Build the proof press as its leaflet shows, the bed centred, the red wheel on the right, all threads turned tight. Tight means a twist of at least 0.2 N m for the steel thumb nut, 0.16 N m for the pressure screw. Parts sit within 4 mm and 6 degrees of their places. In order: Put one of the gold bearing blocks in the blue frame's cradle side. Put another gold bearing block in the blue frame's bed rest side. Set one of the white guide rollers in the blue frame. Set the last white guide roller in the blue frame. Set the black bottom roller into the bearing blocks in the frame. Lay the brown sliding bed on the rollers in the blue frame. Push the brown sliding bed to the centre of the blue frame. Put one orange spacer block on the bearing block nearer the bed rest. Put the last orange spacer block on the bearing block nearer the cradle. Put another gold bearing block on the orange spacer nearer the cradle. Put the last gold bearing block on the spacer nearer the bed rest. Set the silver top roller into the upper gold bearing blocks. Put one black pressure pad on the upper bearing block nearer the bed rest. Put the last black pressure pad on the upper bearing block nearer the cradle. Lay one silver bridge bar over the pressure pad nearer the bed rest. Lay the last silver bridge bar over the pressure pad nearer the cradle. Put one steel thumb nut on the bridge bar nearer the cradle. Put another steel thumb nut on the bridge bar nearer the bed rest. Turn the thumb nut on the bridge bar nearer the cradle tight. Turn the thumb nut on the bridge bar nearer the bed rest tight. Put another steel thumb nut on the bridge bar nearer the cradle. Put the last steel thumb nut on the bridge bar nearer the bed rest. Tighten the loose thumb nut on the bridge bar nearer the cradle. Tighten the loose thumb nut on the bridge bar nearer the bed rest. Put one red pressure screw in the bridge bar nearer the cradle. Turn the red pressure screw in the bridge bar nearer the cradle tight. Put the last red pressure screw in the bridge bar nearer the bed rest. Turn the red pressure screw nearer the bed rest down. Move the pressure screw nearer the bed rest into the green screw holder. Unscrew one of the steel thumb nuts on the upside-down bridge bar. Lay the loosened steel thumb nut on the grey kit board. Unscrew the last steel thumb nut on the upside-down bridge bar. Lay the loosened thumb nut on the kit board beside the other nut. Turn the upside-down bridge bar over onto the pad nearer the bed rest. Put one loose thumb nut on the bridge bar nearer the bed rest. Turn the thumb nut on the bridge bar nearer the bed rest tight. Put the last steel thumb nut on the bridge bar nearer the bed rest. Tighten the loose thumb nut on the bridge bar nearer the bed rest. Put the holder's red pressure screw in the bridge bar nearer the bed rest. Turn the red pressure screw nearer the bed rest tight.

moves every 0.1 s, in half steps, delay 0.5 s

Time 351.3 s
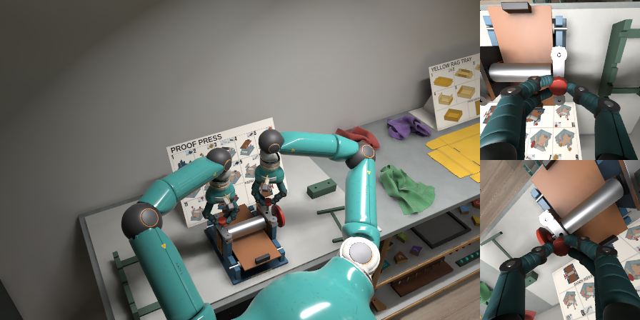C539 R523746501501600500402501518017t500482644i512514645m488520646e594710511 L486749483500600500408500461018t500518644i512482646m488482646e445688422

R499516502t500521490i500488495m500479491
R499520502t500524488i500486494m500476490
R499524502t500524488i500485494m500475490
R501526503t500524488i500482493m500478492
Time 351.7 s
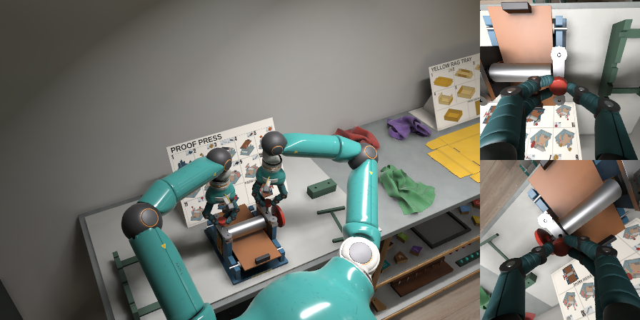C539 R524747500497600501402497519017t500482644i512514645m488520646e596711511 L486749483500600500408500461018t500518644i512483646m488482646e445688422

R501526503i500482492
R501526503499500497500
hold
hold
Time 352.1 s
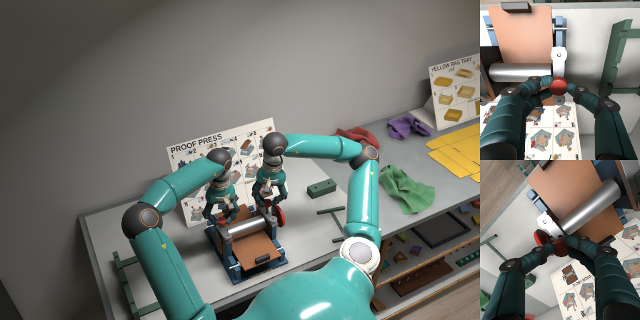C539 R523747500496600501402496519017t500483643i512514645m488520646e596711511 L486749483500600500408500461018t500518644i512483646m488482646e445688422

R502516505
R502508505
R501500503
R500494500
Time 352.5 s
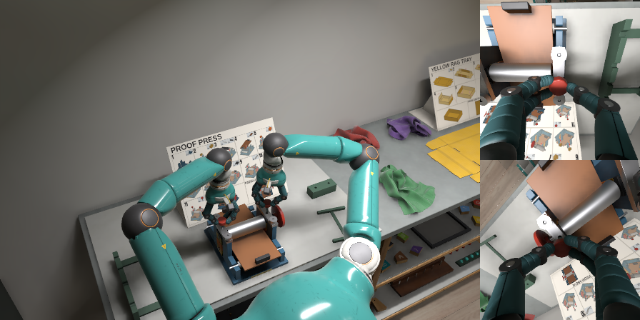C539 R523748500495600501402495519016t500484643i512514645m488520646e597711511 L486749483500600500408500461018t500518644i512483646m488482646e445688422

R500492500
Rt500519492i500487495m500481494
Rt500516494i500489496m500484495
hold
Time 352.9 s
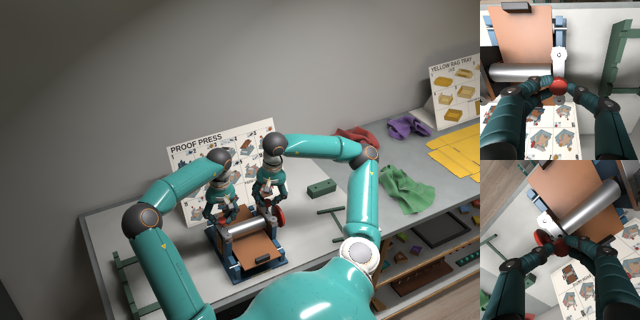C539 R523747500496600501402496519017t500484643i512514645m488520646e596711511 L486749483500600500408500461018t500518644i512483646m488482646e445688422

R500502500t500517493m500484494
R502506501498500504500
R503512499498500508500
R503512499
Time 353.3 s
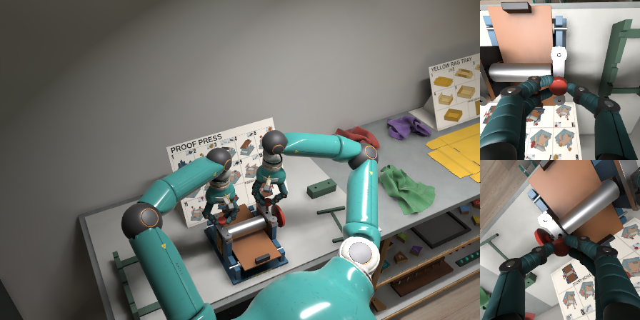C539 R523746500496600501402496519017t500483644i512514645m488520646e596711511 L486749483500600500408500461018t500518644i512483646m488482646e445688422

R500514500t500518492i500488495m500483494
R499518502t500521490i500486494m500480493
R501522503t500523489i500483493m500478492
R501524503498500499500t500524488i500482492m500477491
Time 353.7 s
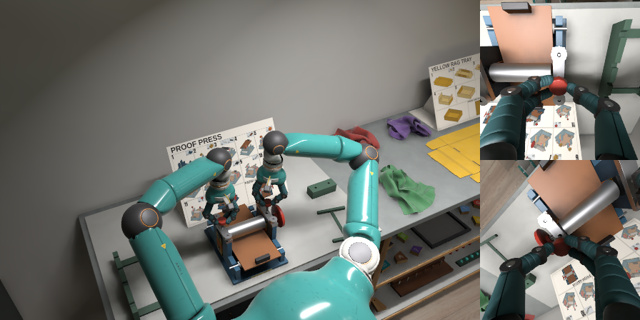C539 R524747500495600500402495519017t500483644i512514645m488520646e597711511 L486749483500600500408500461018t500518644i512482646m488482646e445688422

R501528503
R501528503t500523489
hold
hold
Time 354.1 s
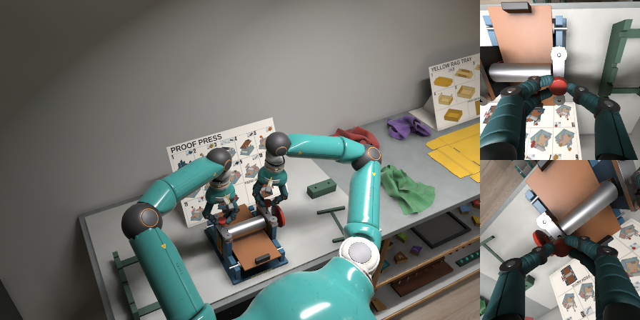C539 R524747500492600500402492519017t500484643i512515645m488521646e598712511 L486749483500600500408500461018t500518644i512483646m488482646e445688422

R503518504
R503508504
R503500504
R501494503
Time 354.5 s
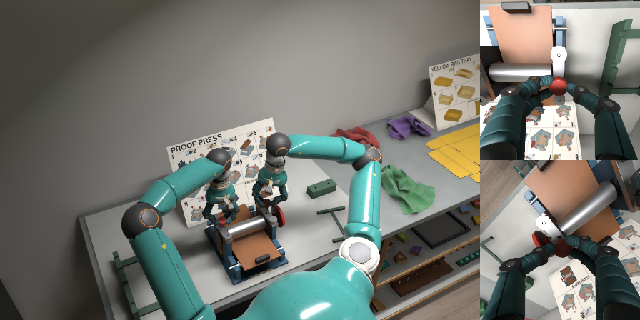C539 R523748500491600500402491519016t500485642i512516645m488522646e599712511 L486749483500600500408500461018t500518644i512483646m488482646e445688422

R500494500
Rt500518492i500486495m500481494
Rt500516494i500488496m500483495
hold
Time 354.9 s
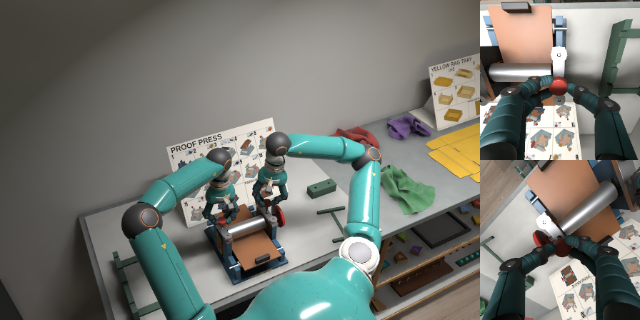C539 R524747500492600500402492519017t500485643i512516645m488522646e599712511 L486749483500600500408500461018t500518644i512483646m488482646e445688422

Rt500516493
R502504501499500502500
R503510504498498504500
R501510503e511498496
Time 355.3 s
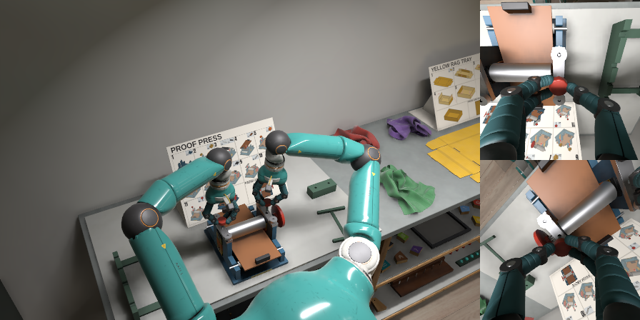C539 R524747500493600500402493519017t500484643i512515645m488521647e598712511 L486749483500600500408500461018t500518644i512483646m488482646e445688422

R500510500e505498498
R500510500
R499510502
R500510500
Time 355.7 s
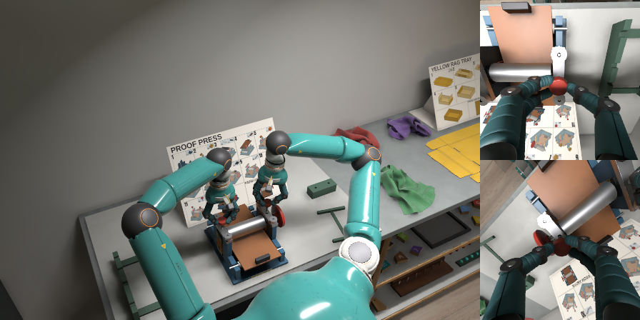C539 R524747500492600499402492519017t500484644i512515646m488521647e599712511 L486749483500600500408500461018t500518644i512483646m488482646e445688422

R500510500
hold
hold
hold
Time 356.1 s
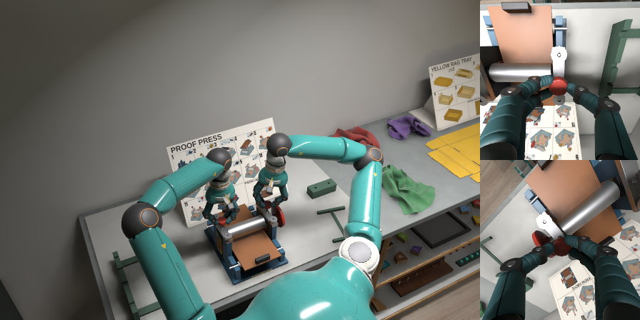C539 R524750500491600499402491518017t500484644i512515645m488521647e600713511 L486749483500600500408500461018t500518644i512483646m488482646e445687422

R497502501498548490500t500517492i500489496m500484494 L500502500500548500500
R494502499497598483500e462480500 L499506502500596500500
R494502499499614488500t500519491i500488496m500483494 L501506503498612499500
R498502499500614496500t500521489i500486494m500480492 L501506503499612502500
R500502500500614500500t500524487i500484493m500478491e502482492 L504506502500612500500e490522513
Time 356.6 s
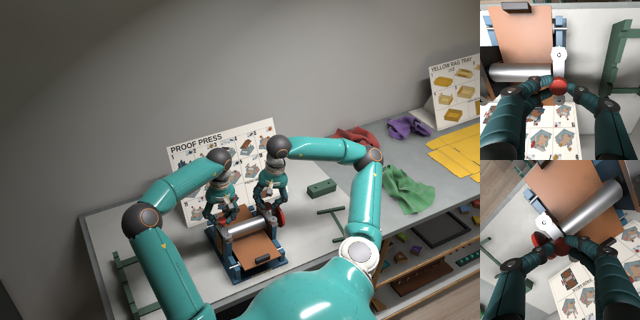C539 R524751500491600499402491518017t500484644i512515645m488521647e600713511 L486749483500600500408500461018t500518644i512483646m488482646e445688422

R500502500499614502500t500525486i500483493m500477491 L502506501500614500500
R500502500499614502500 L504506502500614500500
R500502500499614502500e502484492 L504506502500614500500
R498502499499614502500 L504506500500614500500
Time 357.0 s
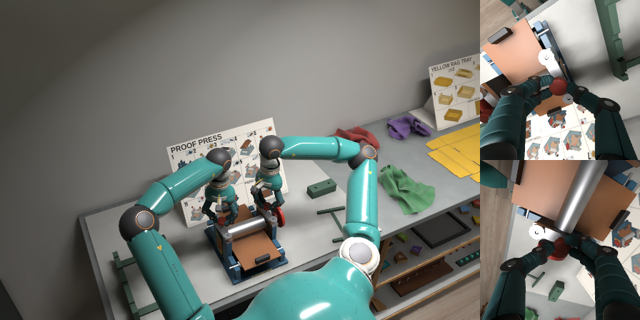C539 R523751500499600500428499569017t500484644i512515645m488521647e595710511 L486749483500600500401500516018t500518644i512483646m488482646e442692424

R498502499499614502500 L504506500500614500500
R500502500497612501500e502486492 L504506500500614500500e495522511
R498502499497612501500 L505506498500614500500
R498502499499614502500 L505506498500614500500
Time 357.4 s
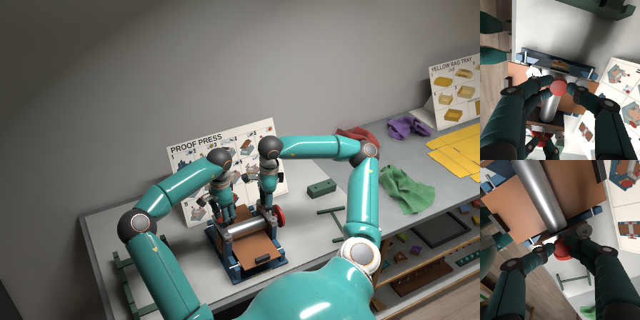C539 R523751500500600500506500600017t500484643i512515645m488521647e596707509 L486749484499600501447499585018t500518644i512483646m488482646e440697426

R498502499499614502500e502484492 L504506497500614500500
R498502499499614502500 L504506497500612500500
R498502499499614502500 L504506497500612500500
R498502499498614504500e504486491 L504506497499614497500
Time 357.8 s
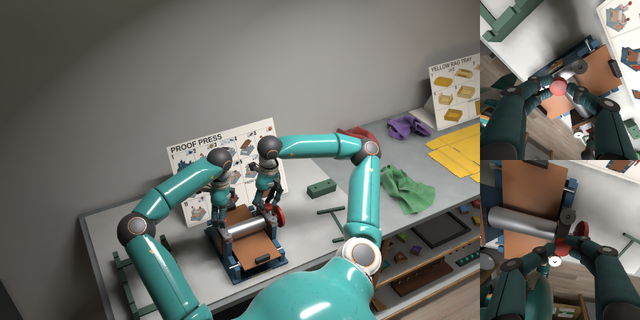C539 R522751501500600501580500561017t500485643i512515645m488521647e596704508 L486749484500600501529499596018t500518644i512482646m488482646e438702429

R497502501500614504500 L502506496498614499500e497506501
R499504502501614503500 L502506496500614500500e501494498
R499504502499614502500 L502506496500614500500
R497502501499614502500 L501506498499614497500e498502499
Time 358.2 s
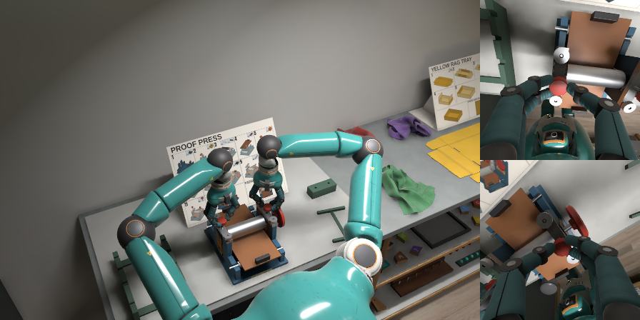C539 R523751501501600501598499478017t500485643i512515645m488521647e596700506 L487749484500600501591500541018t500518644i512482646m488482646e437707431

R499504502501614503500e503502499 L501506498498614499500
R500504500501614503500 L499506497498614499500e500500500
R500504500501614503500t500519491i500487495m500482493e503506504 L500506500498614499500t500480491i500517494m500517494e500498500
R500504500501614503500t500506498i500495499m500494499 L500506500498614499500t500493497i500506498m500506498
